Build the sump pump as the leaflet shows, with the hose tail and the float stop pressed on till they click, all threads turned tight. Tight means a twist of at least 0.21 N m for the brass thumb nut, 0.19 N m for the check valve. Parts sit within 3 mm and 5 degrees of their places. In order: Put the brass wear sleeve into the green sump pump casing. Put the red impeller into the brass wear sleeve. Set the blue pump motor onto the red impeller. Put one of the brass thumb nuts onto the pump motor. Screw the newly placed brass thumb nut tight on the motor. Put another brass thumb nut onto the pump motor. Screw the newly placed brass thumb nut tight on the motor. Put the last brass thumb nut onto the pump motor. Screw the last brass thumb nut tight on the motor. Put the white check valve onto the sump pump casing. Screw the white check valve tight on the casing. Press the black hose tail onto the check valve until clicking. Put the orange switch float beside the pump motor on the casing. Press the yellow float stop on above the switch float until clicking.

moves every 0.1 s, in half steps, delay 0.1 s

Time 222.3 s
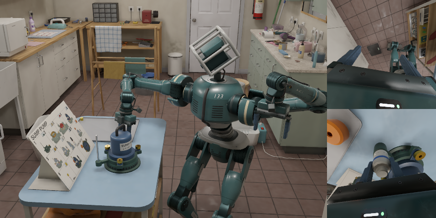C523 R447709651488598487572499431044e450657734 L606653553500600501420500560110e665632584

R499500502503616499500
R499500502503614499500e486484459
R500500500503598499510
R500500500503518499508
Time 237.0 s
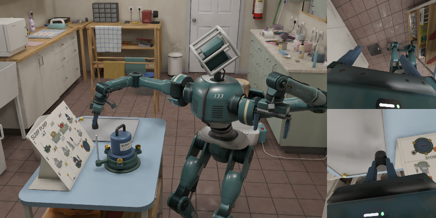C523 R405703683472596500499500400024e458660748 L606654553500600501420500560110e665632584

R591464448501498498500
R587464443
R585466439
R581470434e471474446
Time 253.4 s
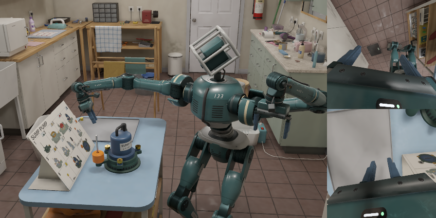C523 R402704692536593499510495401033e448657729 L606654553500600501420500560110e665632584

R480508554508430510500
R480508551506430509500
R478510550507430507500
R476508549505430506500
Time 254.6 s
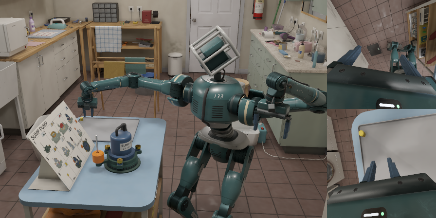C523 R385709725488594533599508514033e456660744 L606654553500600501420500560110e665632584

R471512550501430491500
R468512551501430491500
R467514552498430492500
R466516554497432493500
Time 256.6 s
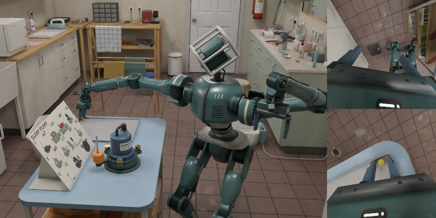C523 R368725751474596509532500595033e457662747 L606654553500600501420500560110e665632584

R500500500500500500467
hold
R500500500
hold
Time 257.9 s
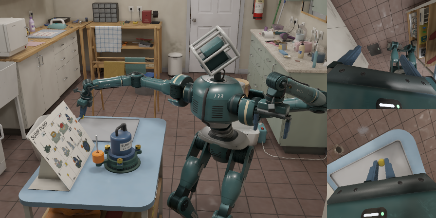C523 R374715736473596509531500595019e460661751 L606654553500600501420500560110e665632584

R532462406
R532464403498498499500
R534464404498496499500
R534464404
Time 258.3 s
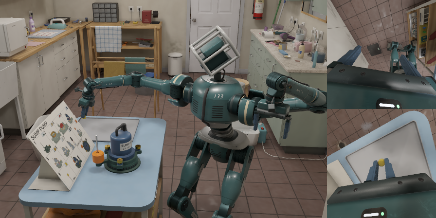C523 R381706715473596508530500596019e460661750 L606654553500600501420500560110e665632584

R532464406500498500500
R532464406500498500500
R534464404501496498500
R532464406
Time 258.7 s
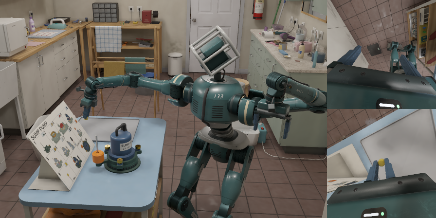C523 R389698694473596508528500596019e456659744 L606654553500600501420500560110e665632584

R532464406500498500500e473480450 Le500500500
R532464406
R534464404498496499500
R532468406
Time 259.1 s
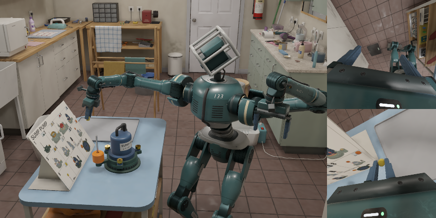C523 R397690673473596508526500597019e450656733 L606654553500600501420500560110e665632584

R531466405500498500500
R531466405500498500500
R534466404500496500500
R534466404
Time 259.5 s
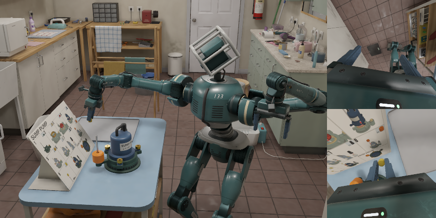C523 R405682652473596507524499597019e445651718 L606654553500600501420500560110e665632584

R532468403
R532470403500498500500e504470416
R532472403499496502500
R532472403
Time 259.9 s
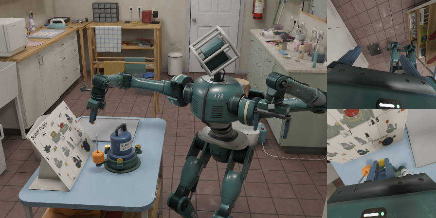C523 R412675631473596507522499597019e445645699 L606654553500600501420500560110e665632584

R532476403
R528482413
R522490428500498500500
R513500449
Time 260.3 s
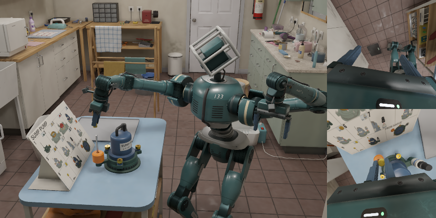C523 R419671611473596507521499598019e450641679 L606654553500600501420500560110e665632584

R505508467
R501506484
hold
hold
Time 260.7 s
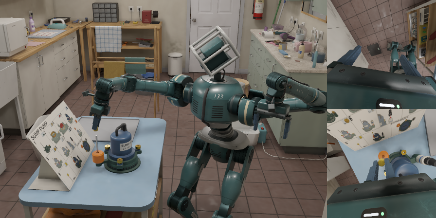C523 R421672604473596506521499598019e453640671 L606654553500600501420500560110e665632584

R499502504
R497506508
R498508506
R499510502
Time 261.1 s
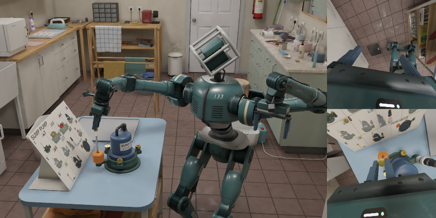C523 R421672605473596506521500598019e453640672 L606654553500600501420500560110e665632584

R500514500
R500518500
R500520500
R500520500
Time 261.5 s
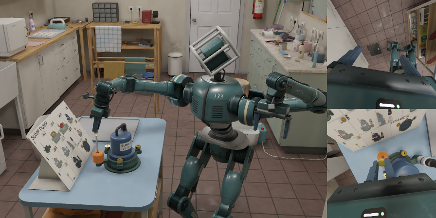C523 R421676605473596506521499598019e452642673 L606654553500600501420500560110e665632584

R500520500
R500518500
R500516500
R500514500
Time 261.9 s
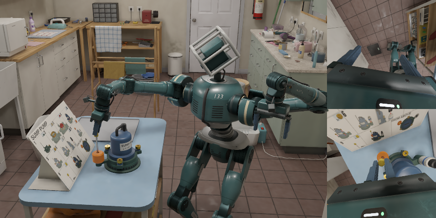C523 R421680605473596506521499598019e451644673 L606654553500600501420500560110e665632584

R500512500
R499512502
R499516502
R500522500
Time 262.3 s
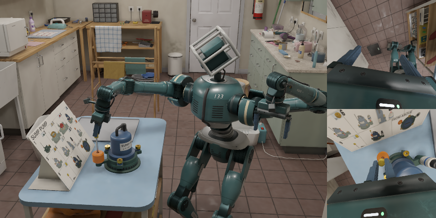C523 R421681605472596506521500598019e451645674 L606654553500600501420500560110e665632584

R500528500
R499532502
hold
hold
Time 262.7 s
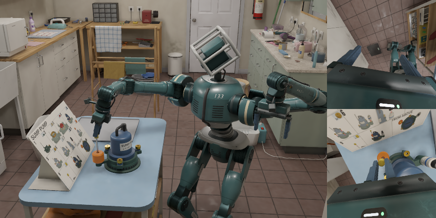C523 R421682605471596505521501598019e450645674 L606654553500600501420500560110e665632584

hold
R499522502
R499512502
R499504502
R499496502
R499494502
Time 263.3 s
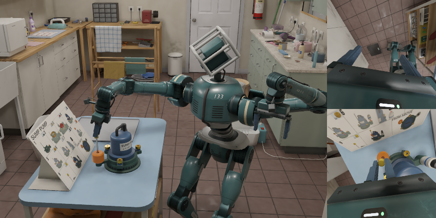C523 R421682605473596506521500598019e451645674 L606654553500600501420500560110e665632584

hold
hold
R500500500500500500500
hold
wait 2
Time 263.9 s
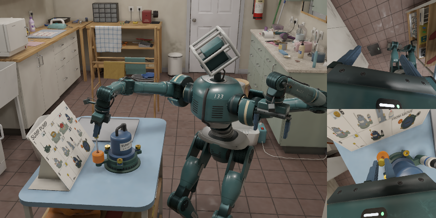C523 R421682605473596506521500598019e451645674 L606654553500600501420500560110e665632584

R500500500500500500521
hold
hold
hold
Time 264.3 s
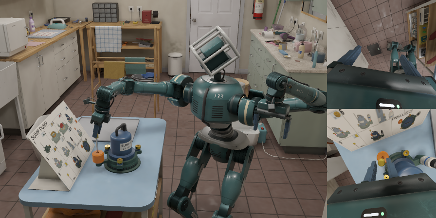C523 R421682605473596506521500598028e451645674 L606654553500600501420500560110e665632584

hold
hold
R500492500
R500474500
R499458512
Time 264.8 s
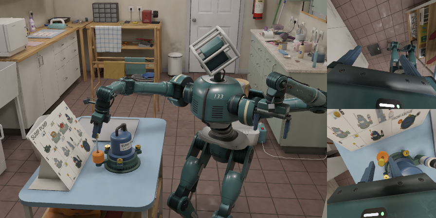C523 R421681605473596506521500598040e451645674 L606654553500600501420500560110e665632584

R494450534
R486452560
R477460581e487476573
R471472589e487482580
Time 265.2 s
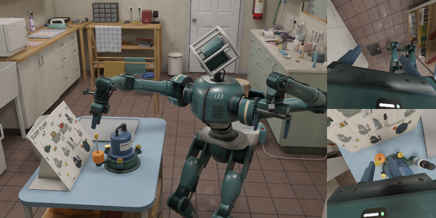C523 R419671613473596506521500598040e450641680 L606654553500600501420500560110e665632584

R473480583e491488574
R476488568e497488558
R482494548
R488500528
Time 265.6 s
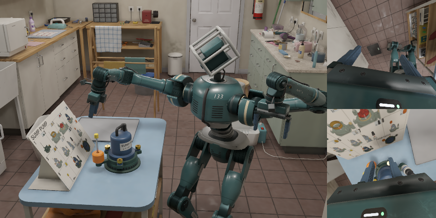C523 R413666630473596505521500598040e447637696 L606654553500600501420500560110e665632584

R495500511
hold
R500500500
hold
